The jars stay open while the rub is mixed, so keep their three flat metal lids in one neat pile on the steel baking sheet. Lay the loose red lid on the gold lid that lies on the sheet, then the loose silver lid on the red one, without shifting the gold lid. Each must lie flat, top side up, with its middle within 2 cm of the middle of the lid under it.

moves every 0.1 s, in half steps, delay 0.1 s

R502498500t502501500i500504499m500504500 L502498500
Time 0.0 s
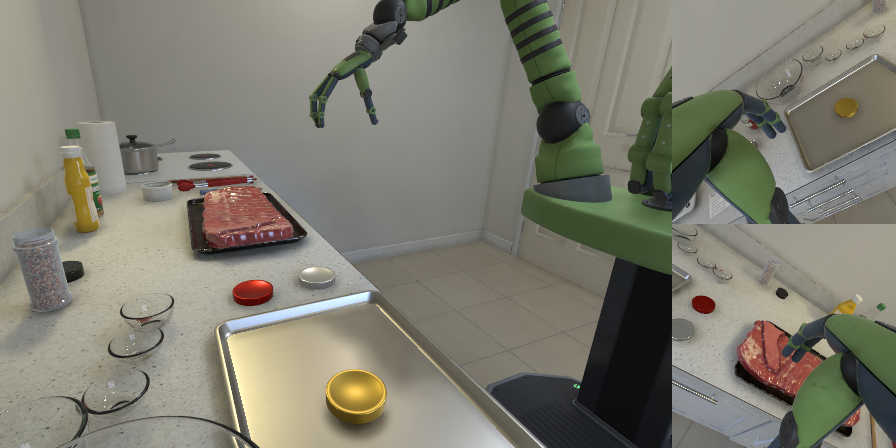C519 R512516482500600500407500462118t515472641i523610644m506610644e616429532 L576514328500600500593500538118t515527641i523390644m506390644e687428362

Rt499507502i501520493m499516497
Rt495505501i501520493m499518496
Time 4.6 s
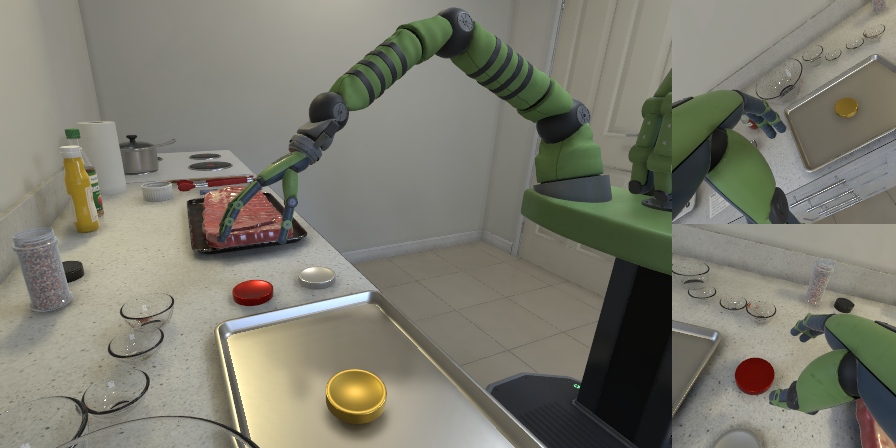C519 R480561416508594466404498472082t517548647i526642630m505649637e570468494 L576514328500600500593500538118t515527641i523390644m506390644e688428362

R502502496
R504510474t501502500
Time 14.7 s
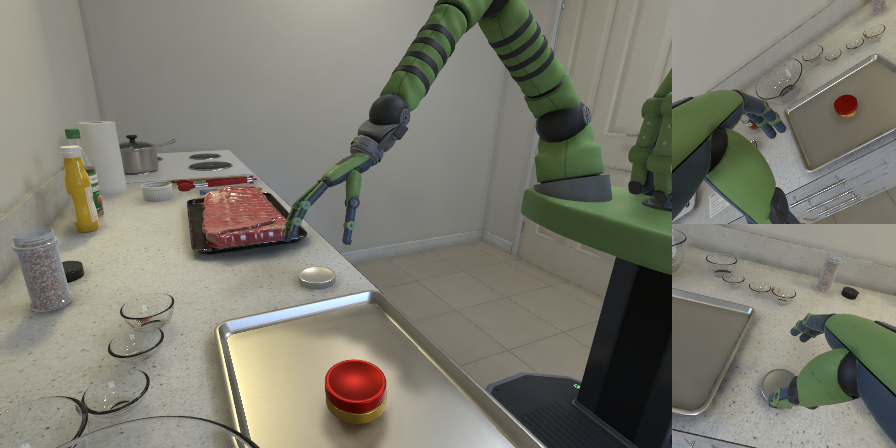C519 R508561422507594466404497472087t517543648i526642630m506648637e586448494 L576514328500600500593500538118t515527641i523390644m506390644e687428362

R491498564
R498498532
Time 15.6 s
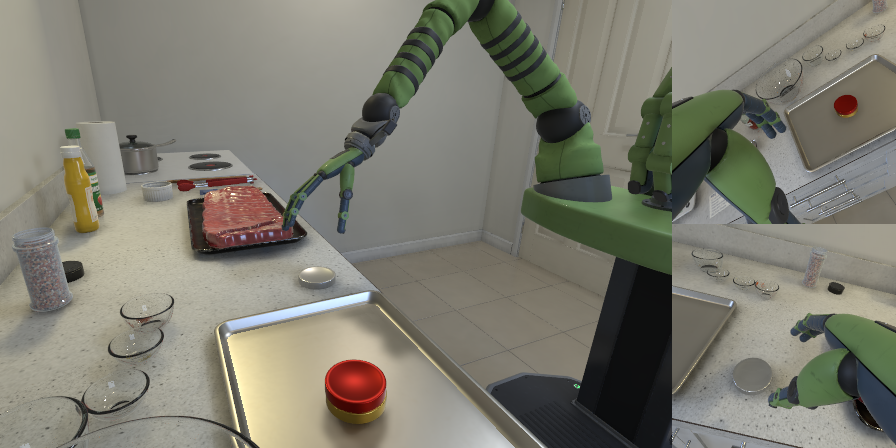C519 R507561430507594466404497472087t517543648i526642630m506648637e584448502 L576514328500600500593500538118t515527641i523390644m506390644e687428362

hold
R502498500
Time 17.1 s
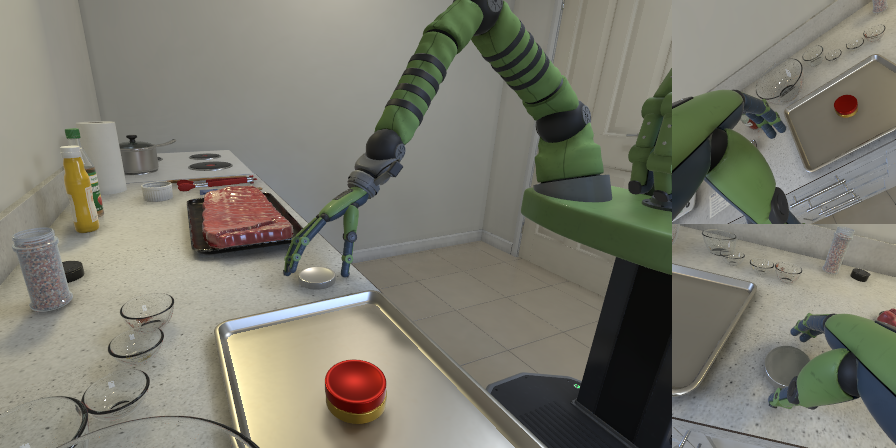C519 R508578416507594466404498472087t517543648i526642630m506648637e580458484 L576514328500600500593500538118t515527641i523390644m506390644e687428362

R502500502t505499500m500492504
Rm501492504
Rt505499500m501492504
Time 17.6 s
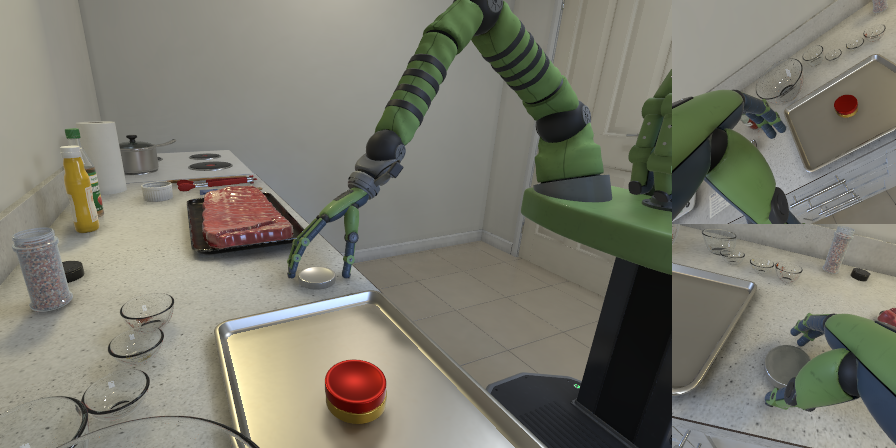C519 R508578416507594466404498472083t522542648i526642630m506640641e580458484 L576514328500600500593500538118t515527641i523390644m506390644e687428362

Rt495500500m500492503
Rt495501500m500492503
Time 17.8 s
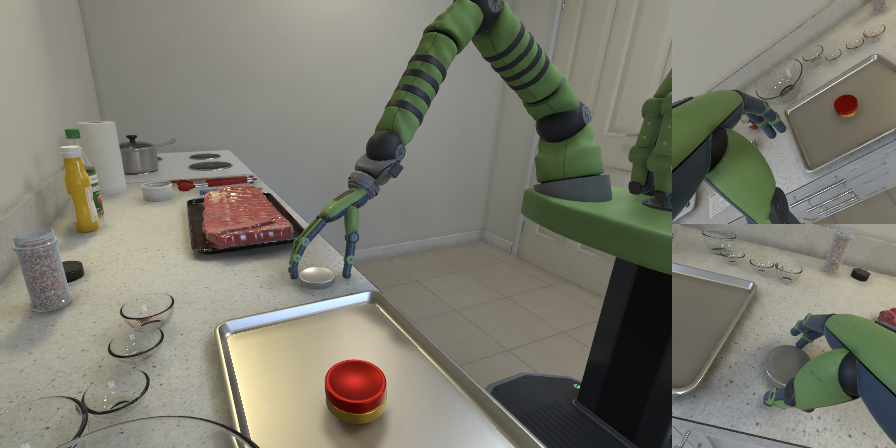C519 R508578416507594466404498472081t521542648i526642630m506634643e580458484 L576514328500600500593500538118t515527641i523390644m506390644e687428362

Rt495501500m500492503
Rt495501500m500491503
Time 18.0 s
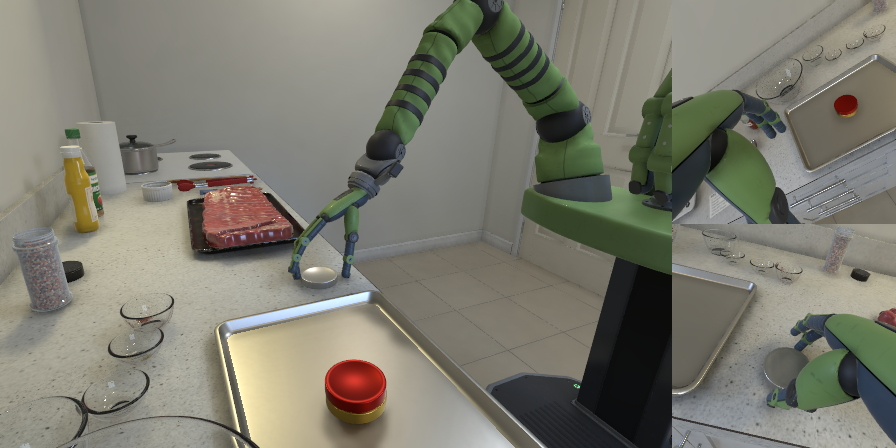C519 R508578416507594466404498472078t518543648i526642630m506629645e580458484 L576514328500600500593500538118t515527641i523390644m506390644e687428362

Rt495500499m500491502
Rt497500500m500491502
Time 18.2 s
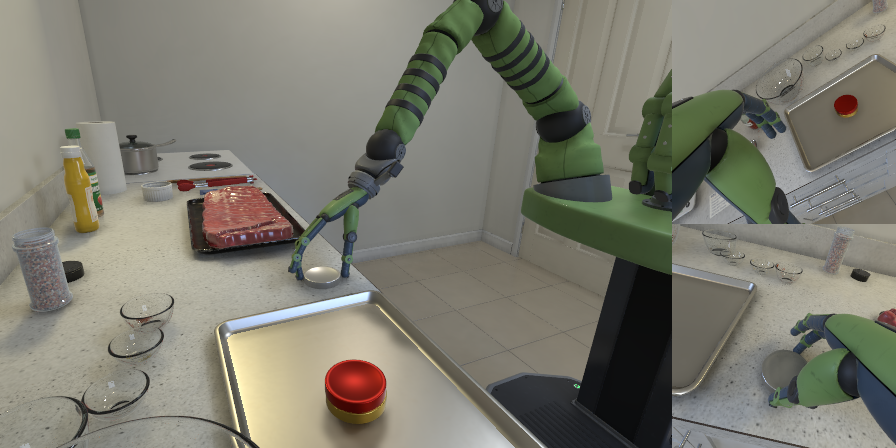C519 R508578416507594466404498472075t515543648i526642630m506624647e580458484 L576514328500600500593500538118t515527641i523390644m506390644e687428362

Rt499500500m500491502
Rt501500500m500491502
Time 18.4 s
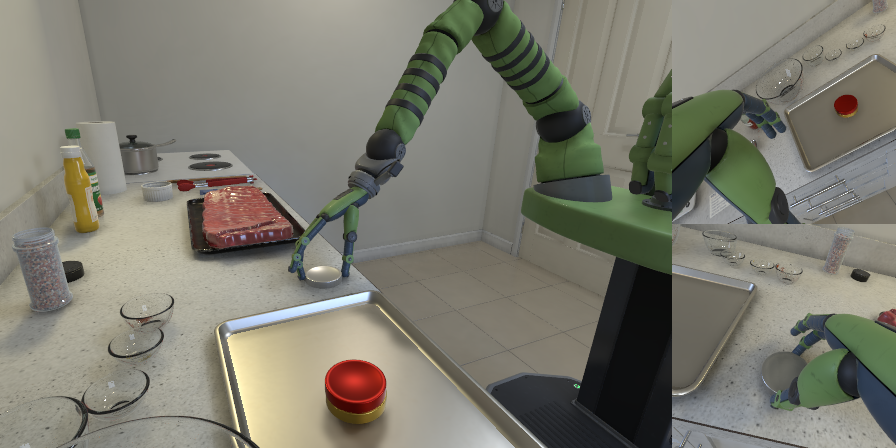C519 R508578416507594466404498472075t514542648i526642630m506621647e580458484 L576514328500600500593500538118t515527641i523390644m506390644e687428362

Rt504501500
R504500502t505501500m501493501
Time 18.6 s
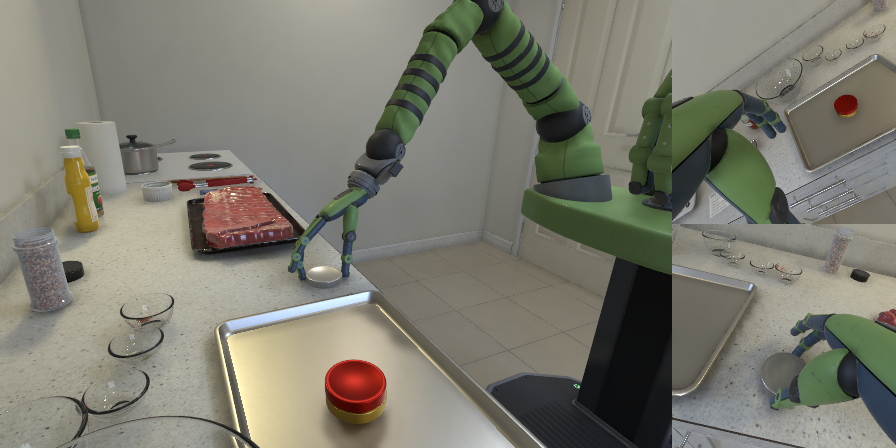C519 R508578416507594466404498472075t515541649i526642630m506619648e580458484 L576514328500600500593500538118t515527641i523390644m506390644e687428362

R504490502t505502500m501495501
R502476500t502503499
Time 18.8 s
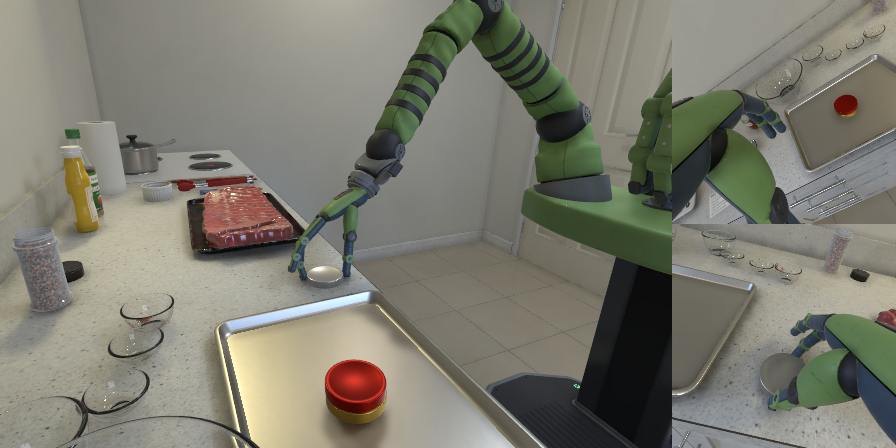C519 R508578417507594466404498472076t518539649i526642630m507618648e580458484 L576514328500600500593500538118t515527641i523390644m506390644e687428362

R502456498t497504499m500497501
R502440494t493505499
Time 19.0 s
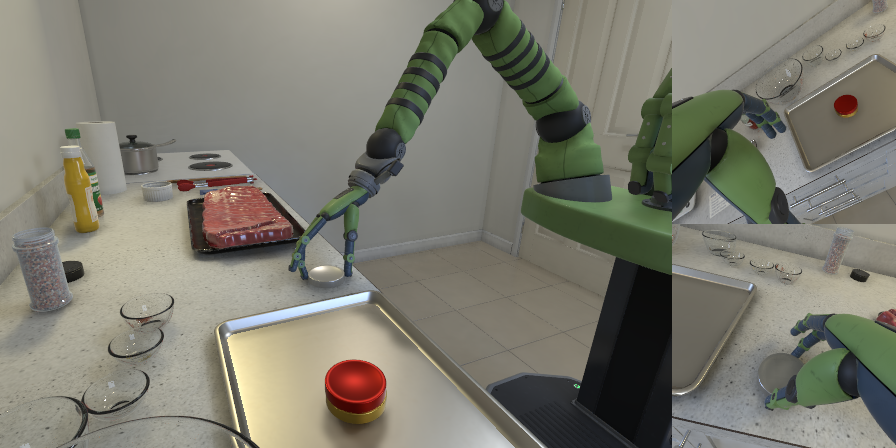C519 R508576416507594466404498472076t520539649i526642630m507618648e581456485 L576514328500600500593500538118t515527641i523390644m506390644e687428362

R504436486t492504499m501497501
R506444480m501496501
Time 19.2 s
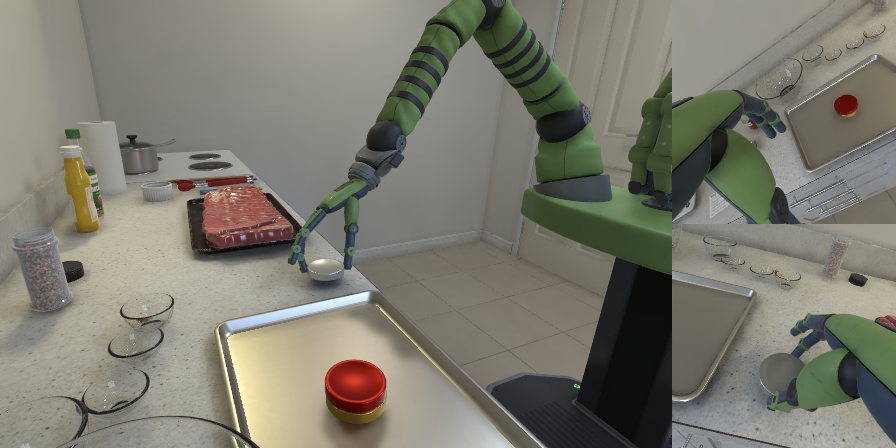C519 R509571416507594466404498472076t514540649i526642630m507619648e583453486 L576514328500600500593500538118t515527641i523390644m506390644e687428362

R504464482t500504499
R504482490
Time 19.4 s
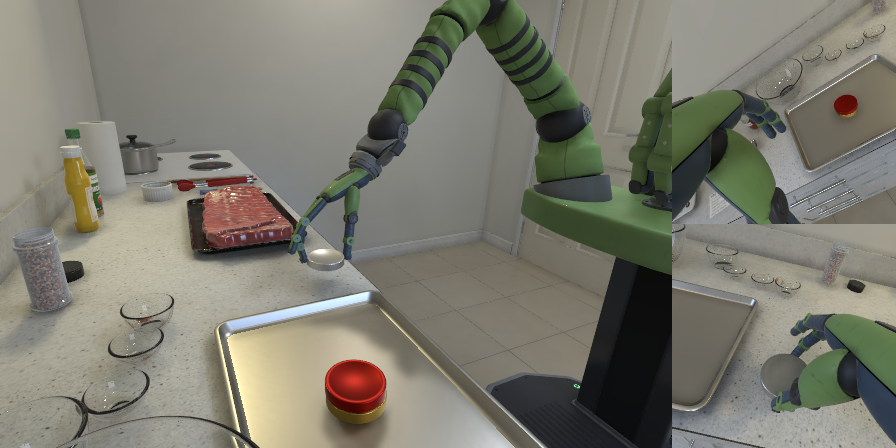C519 R509566414507594466404498472076t511540649i526642630m508619648e585452486 L576514328500600500593500538118t515527641i523390644m506390644e687428362

hold
hold
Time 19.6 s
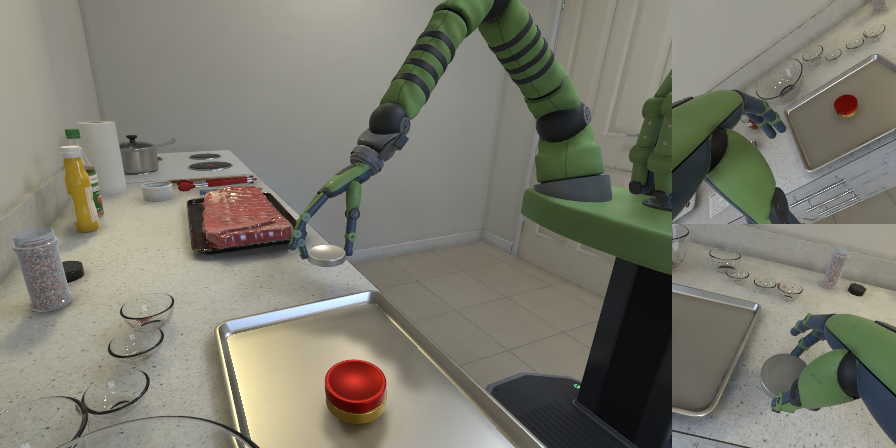C519 R509565413507594467404498472076t512540648i526642630m508619648e585451486 L576514328500600500593500538118t515527641i523390644m506390644e687428362

hold
R504496470
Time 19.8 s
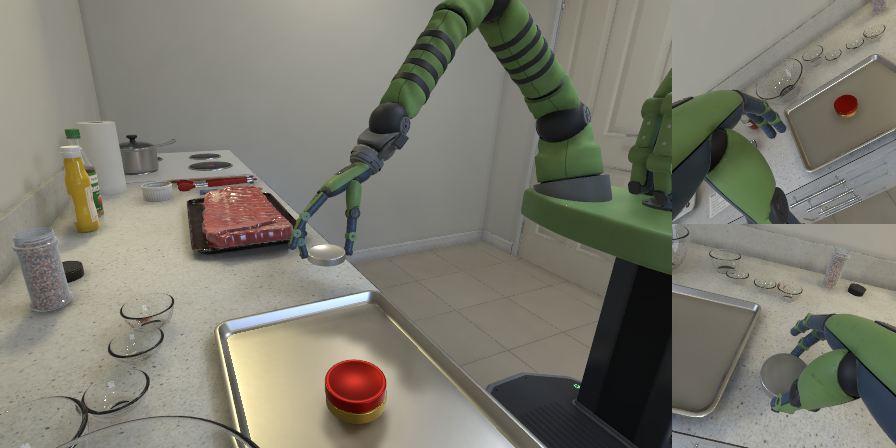C519 R509565413507594466404498472076t512540648i526642630m508619648e585451486 L576514328500600500593500538118t515527641i523390644m506390644e687428362

R509494436
R516492396
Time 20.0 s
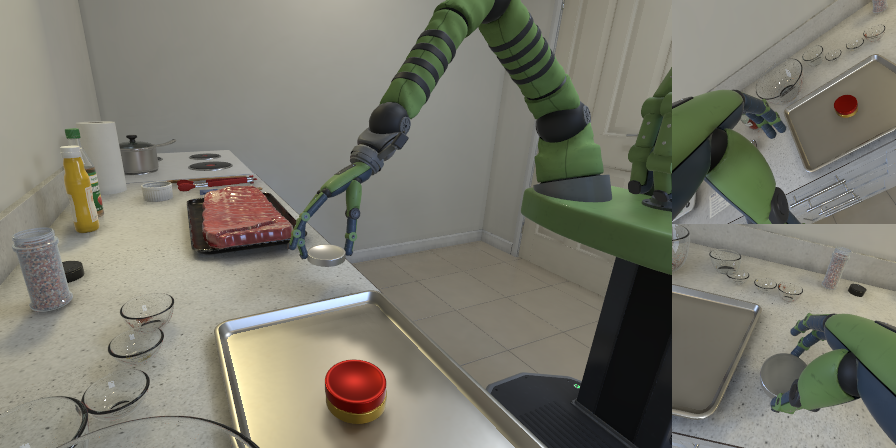C519 R510565407508594466404498472076t512540648i526642630m508619648e586452482 L576514328500600500593500538118t515527641i523390644m506390644e687428362

R518492378
R520490366
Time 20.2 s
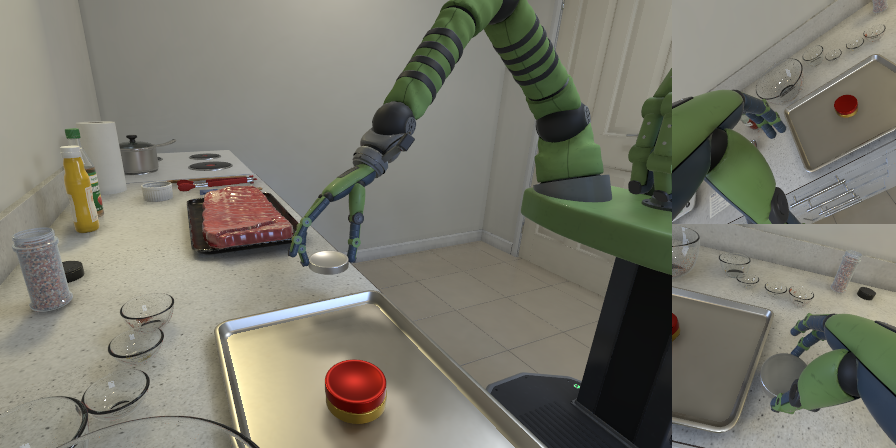C519 R511564399508594466404498472076t512540648i526642630m508619648e588454475 L576514328500600500593500538118t515527641i523390644m506390644e687428362

R520490364
R520490364e525546406
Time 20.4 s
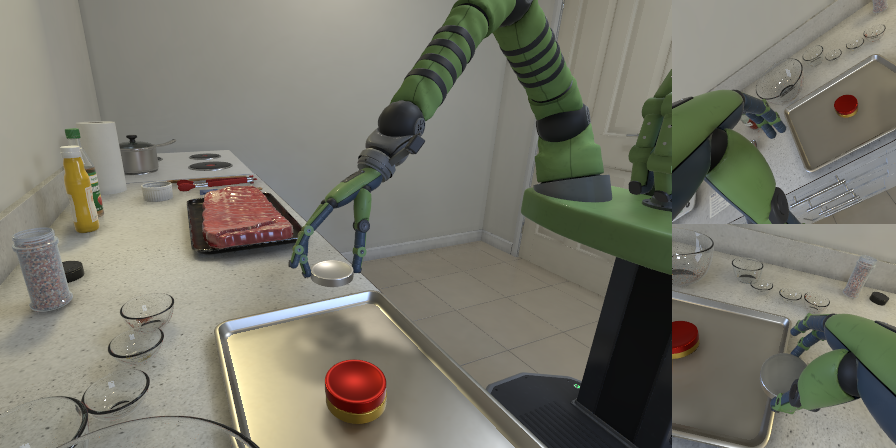C519 R512564387508594467404498472076t512540648i526642630m508619648e590457466 L576514328500600500593500538118t515527641i523390644m506390644e687428362

R520490364e523554412
R518490364e521560416
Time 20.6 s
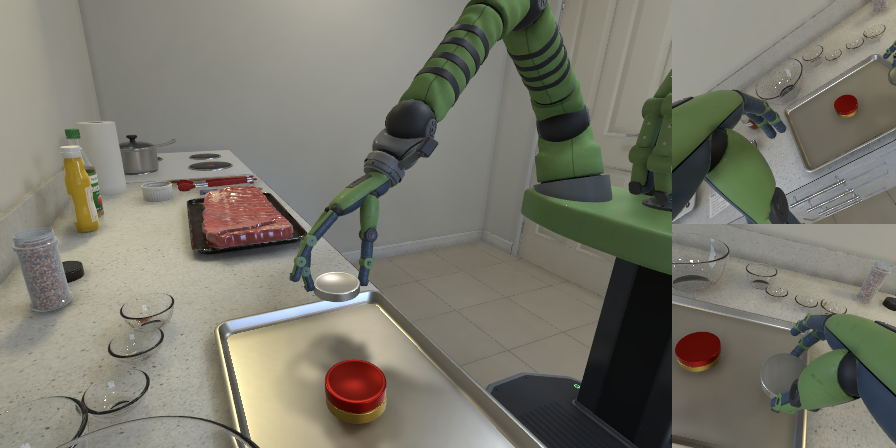C519 R514563375508594467404498472076t512540648i526642630m508619648e592461459 L576514328500600500593500538118t515527641i523390644m506390644e687428362

R518492364
R518498366
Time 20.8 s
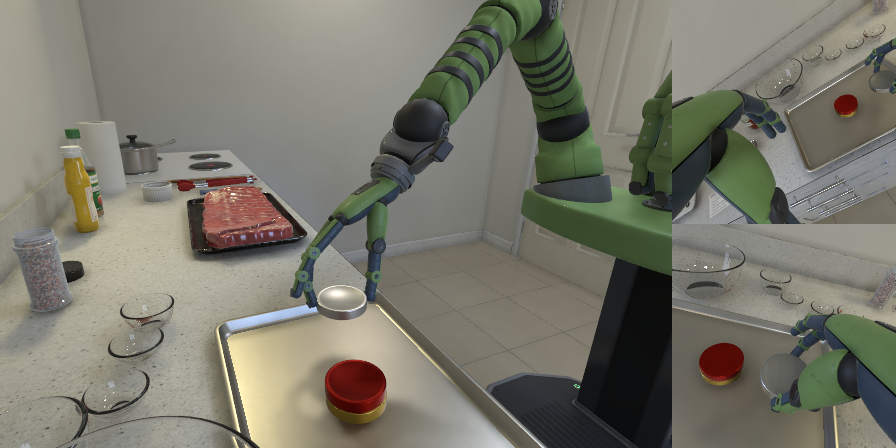C519 R515562363508594467404498472076t512540648i526642630m508619648e594466452 L576514328500600500593500538118t515527641i523390644m506390644e687428362

R518510374
R516524400
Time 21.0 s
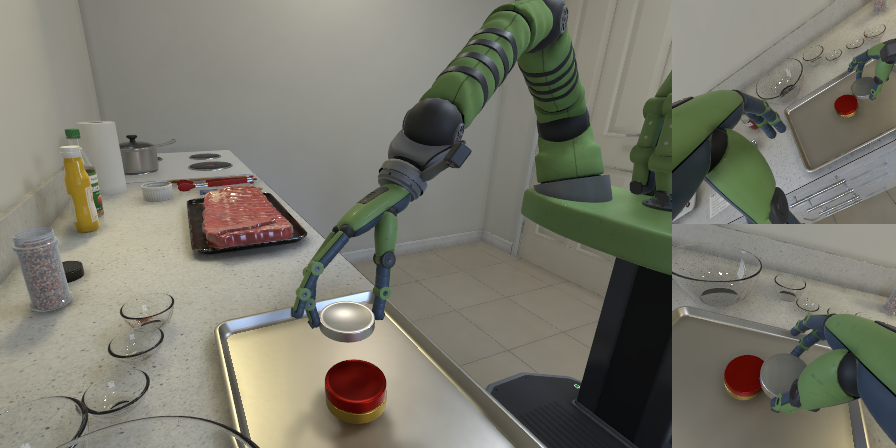C519 R517563352508594467404498472076t512540648i526642630m508619648e595474445 L576514328500600500593500538118t515527641i523390644m506390644e687428362

R511536434
R506536468
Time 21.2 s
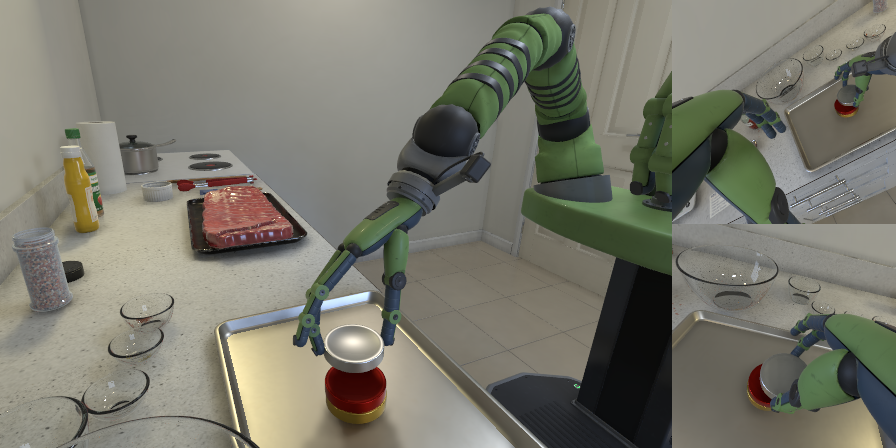C519 R518566345508594467404498472076t512540648i526642630m508619648e596480440 L576514328500600500593500538118t515527641i523390644m506390644e687428362

R504528488
R502516498
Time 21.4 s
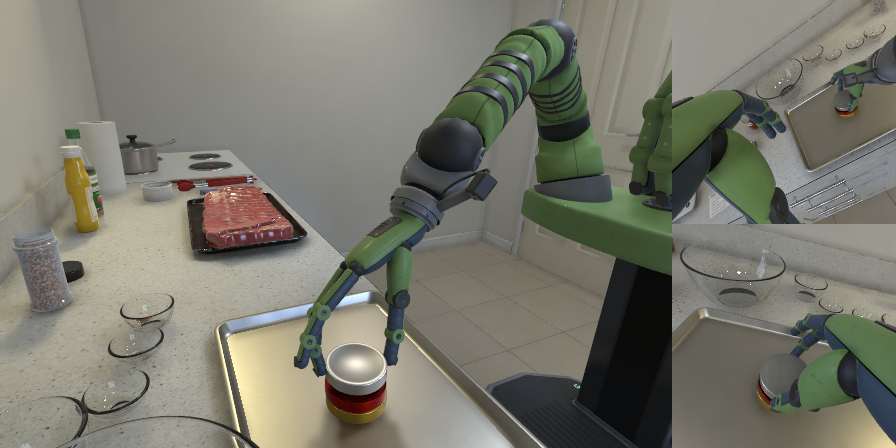C519 R518569343508594467404498472076t512540648i526642630m508619648e596483439 L576514328500600500593500538118t515527641i523390644m506390644e687428362

hold
hold
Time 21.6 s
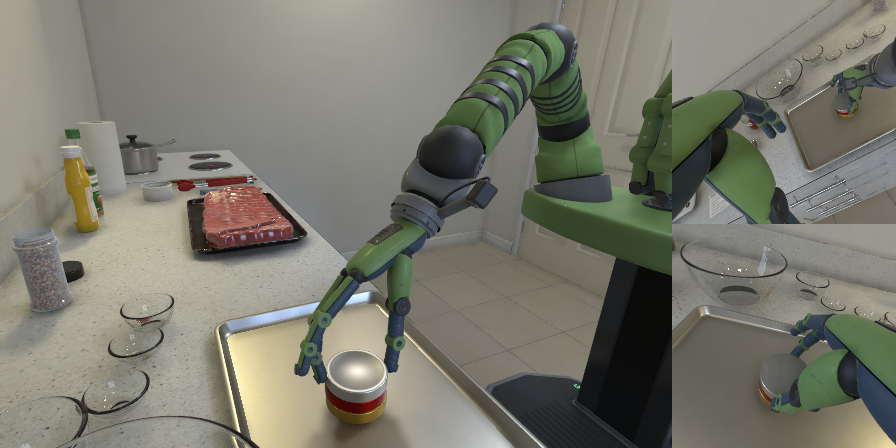C519 R518570343508594467404498472076t512540648i526642630m508619648e596484438 L576514328500600500593500538118t515527641i523390644m506390644e687428362

hold
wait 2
R500496504
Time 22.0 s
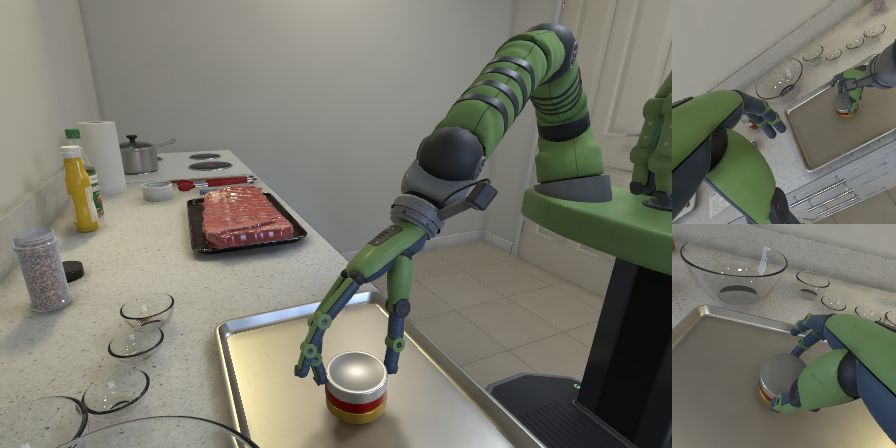C519 R518570343508594467404498472076t512540648i526642630m508619648e596484438 L576514328500600500593500538118t515527641i523390644m506390644e687428362

R500496506
hold
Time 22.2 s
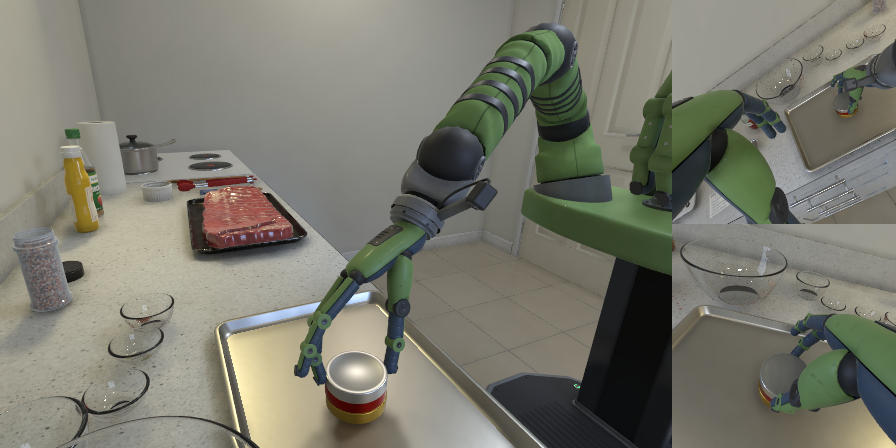C519 R518570343507594466404498472076t512540648i526642630m508619648e596484438 L576514328500600500593500538118t515527641i523390644m506390644e687428362

hold
hold
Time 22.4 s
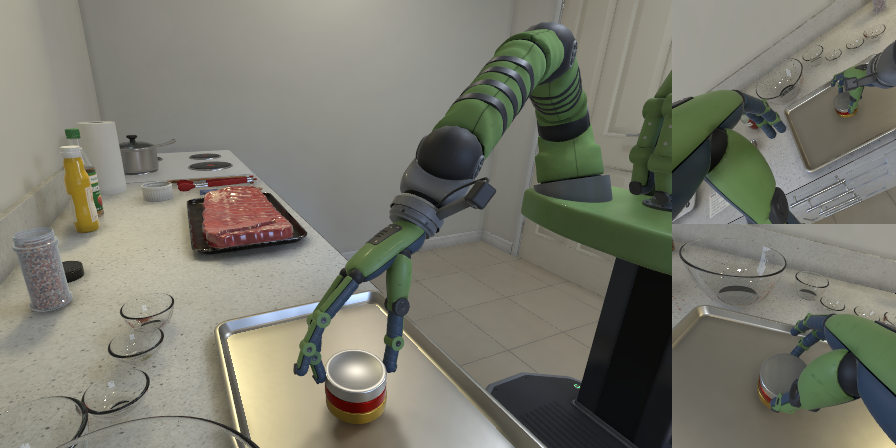C519 R518570343507594466404498472076t512540648i526642630m508619648e596484439 L576514328500600500593500538118t515527641i523390644m506390644e687428362

Rt505496500m500507498
Rt505494501m498509497
Rt505494501m497509497
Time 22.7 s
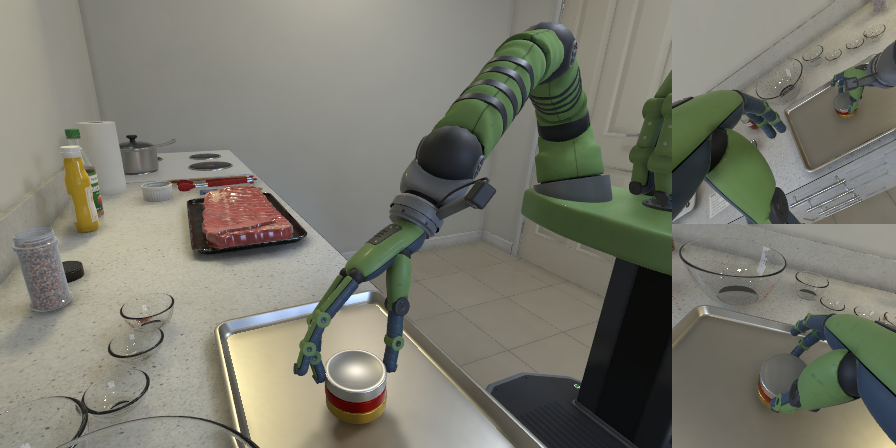C519 R518570343507594466404498472078t515539648i526642630m508622647e596484439 L576514328500600500593500538118t515527641i523390644m506390644e687428362

Rt504490501m498508497
Rt504488501m499508497
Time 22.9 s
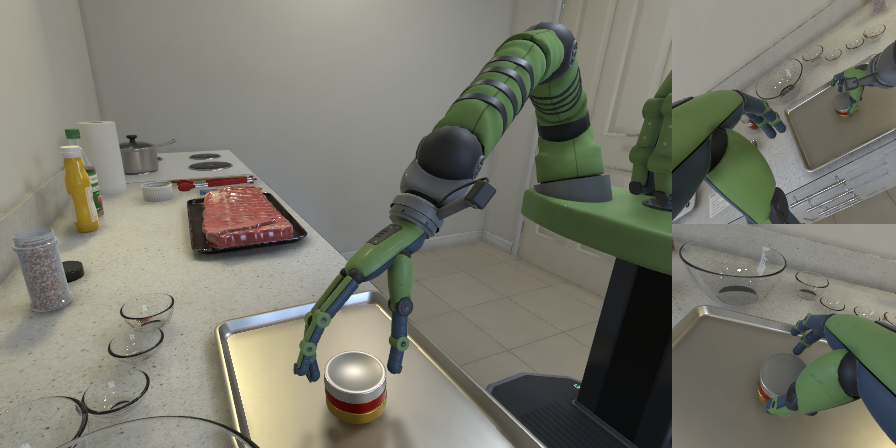C519 R518570343507594466404498472086t518534649i526642630m505628645e596484439 L576514328500600500593500538118t515527641i523390644m506390644e687428362

Rt502486501m500508497
Rt500484500m500508496
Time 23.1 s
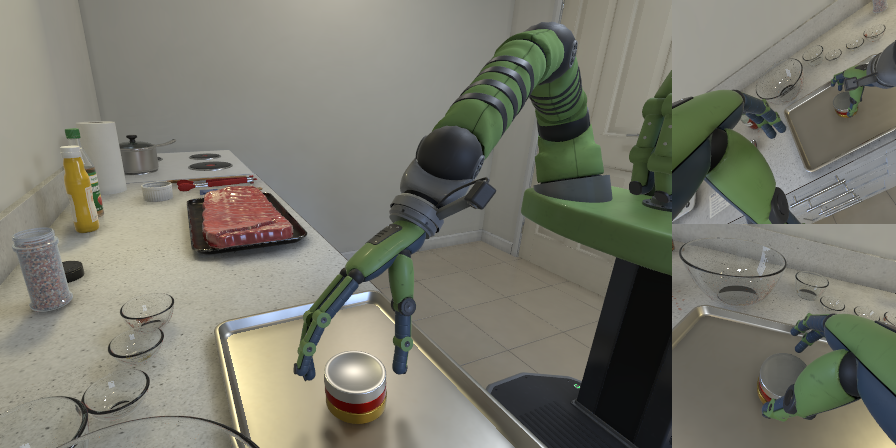C519 R518570343507594466404498472097t521526650i526642630m505633643e596484439 L576514328500600500593500538118t515527641i523390644m506390644e687428362

Rt499485500m500508496
Rt498485499m500507497
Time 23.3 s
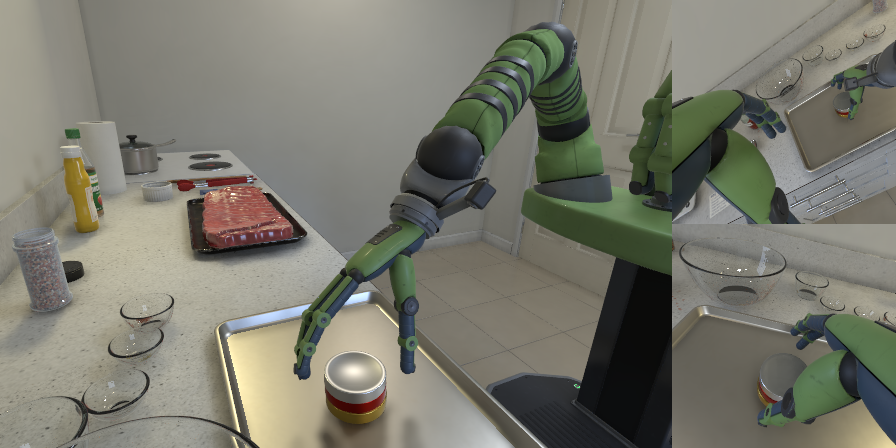C519 R518570343507594466404498472112t520514650i526642630m505640640e596484439 L576514328500600500593500538118t515527641i523390644m506390644e687428362

Rt498485498
Rt499489498m500503499
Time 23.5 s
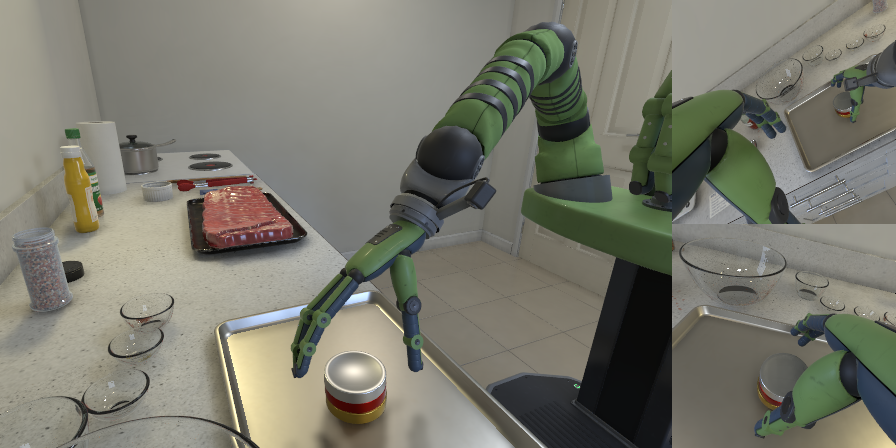C519 R518570343507594466404498472118t519507650i526642630m505643639e596484439 L576514328500600500593500538118t515527641i523390644m506390644e687428362

Rt499492499m500503499
Rt499495499m500503499
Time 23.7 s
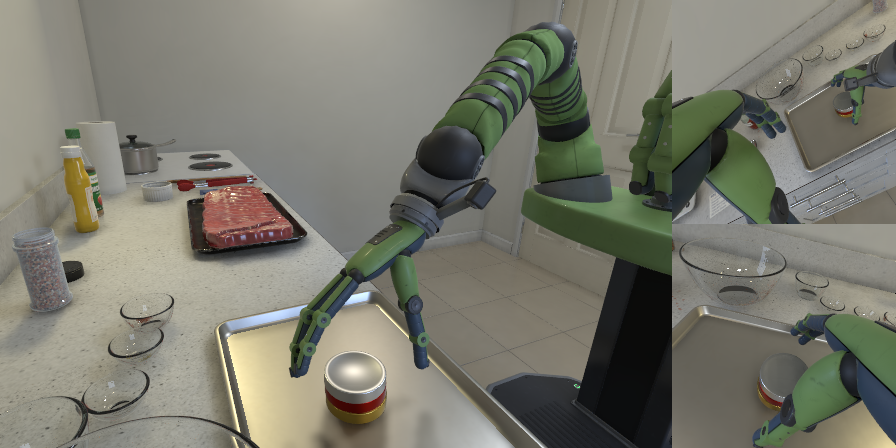C519 R518570343507594466404498472118t518500648i526642630m505645638e596484439 L576514328500600500593500538118t515527641i523390644m506390644e687428362

R502494504t498479495m500503499
R502476506t498479494
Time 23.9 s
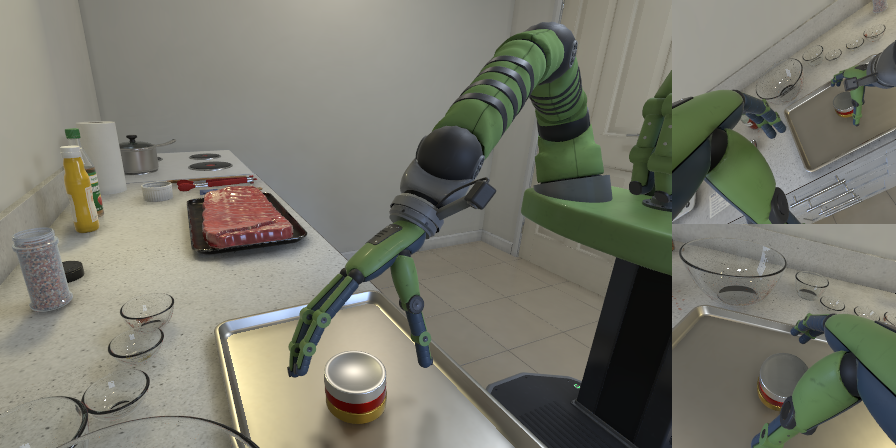C519 R518570343507594466404498472118t518496648i526642630m505647638e596484439 L576514328500600500593500538118t515527641i523390644m506390644e687428362

R502452510t498479493
R500426530t499490496m500501500
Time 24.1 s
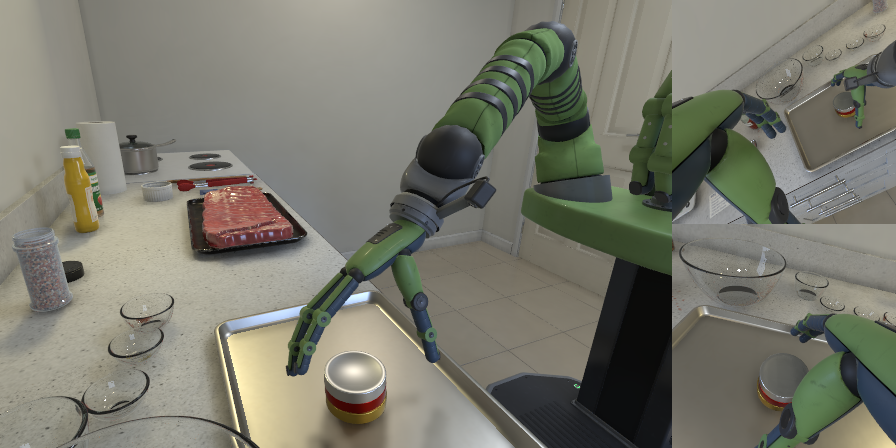C519 R518568343507594466404498472118t516479644i526642630m505648637e596482439 L576514328500600500593500538118t515527641i523390644m506390644e687428362

R499412554
R497412580
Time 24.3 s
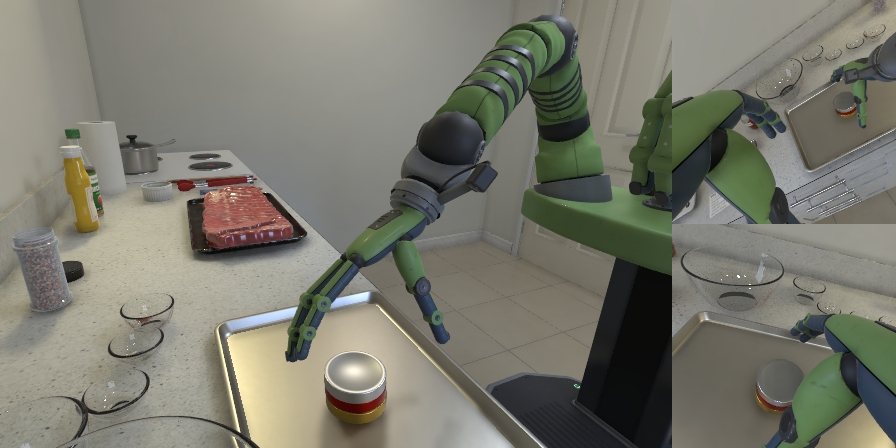C519 R518562345507594466404498472118t515472641i526642630m505649637e597475442 L576514328500600500593500538118t515527641i523390644m506390644e687428362

R498420598
R496434610
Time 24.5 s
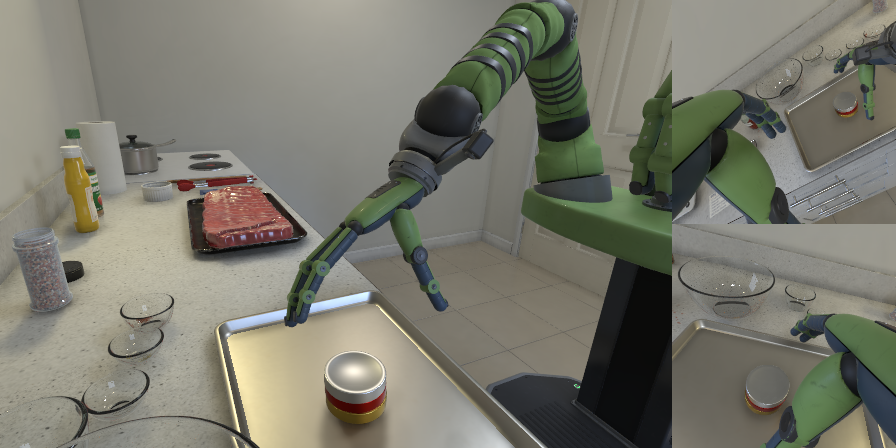C519 R518555352507594466404497472118t515473641i526642630m505649637e597466448 L576514328500600500593500538118t515527641i523390644m506390644e687428362

R496444614
R496454606
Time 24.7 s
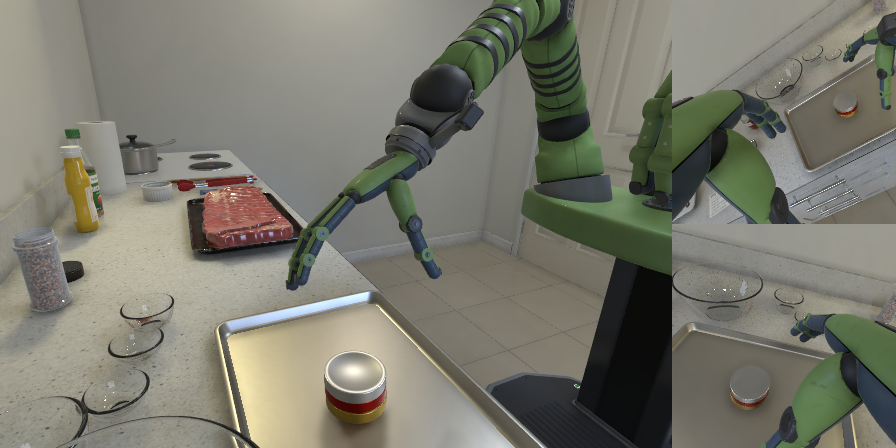C519 R517549362507594466404497472118t515473641i526642630m505649637e598459455 L576514328500600500593500538118t515527641i523390644m506390644e687428362

R499464590
R499478558
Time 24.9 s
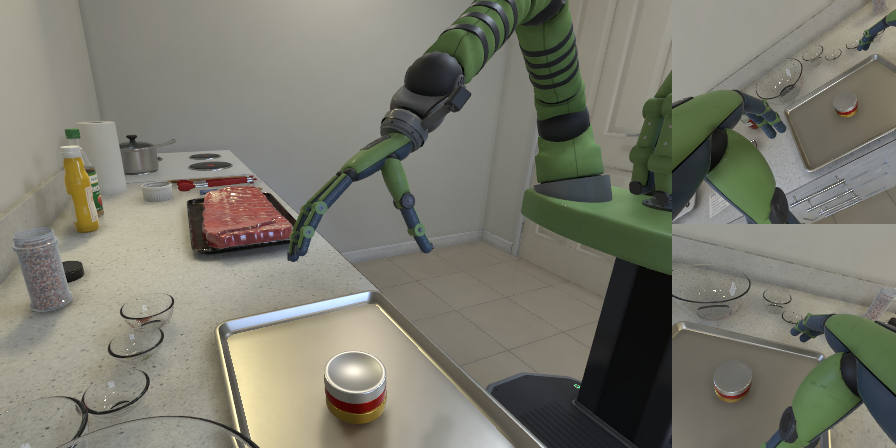C519 R517545370507594466404497472118t515473641i526642630m505649637e598453461 L576514328500600500593500538118t515527641i523390644m506390644e687428362

R500490530
hold
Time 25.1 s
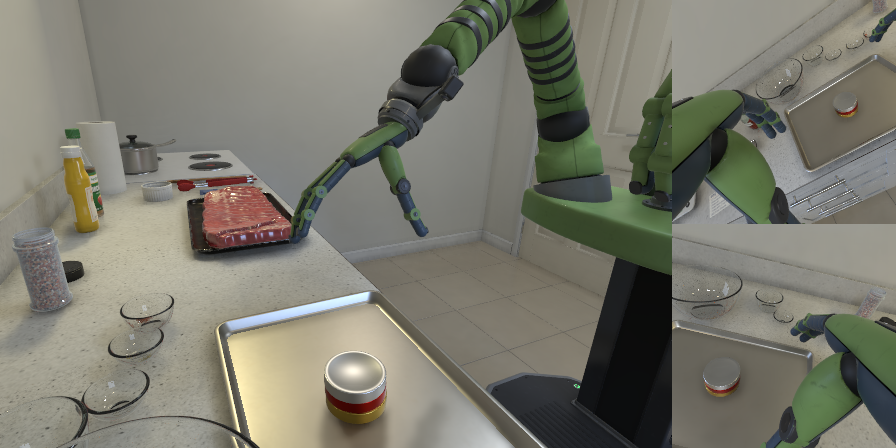C519 R517544375507594466404497472118t515473641i526642630m505649637e598451464 L576514328500600500593500538118t515527641i523390644m506390644e687428362

hold
hold
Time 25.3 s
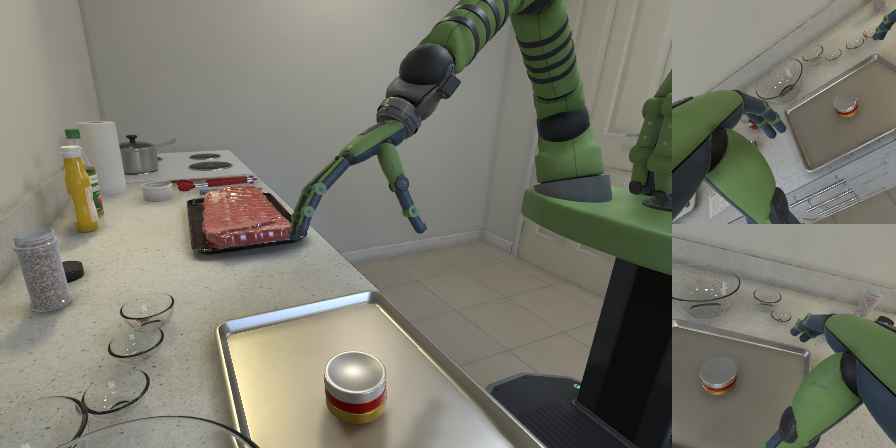C519 R516544376507594466404498472118t515473641i526642630m505649637e598451464 L576514328500600500593500538118t515527641i523390644m506390644e687428362

hold
hold
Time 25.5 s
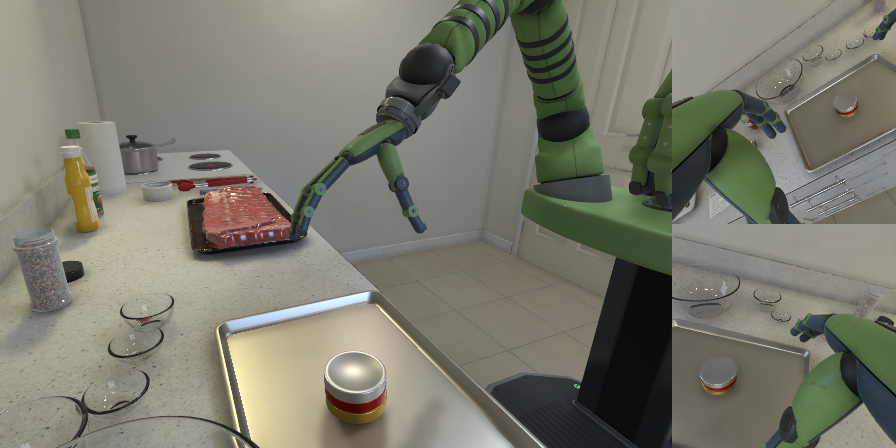C519 R516544376507594466404498472118t515473641i526642630m505649637e598451464 L576514328500600500593500538118t515527641i523390644m506390644e687428362

hold
hold
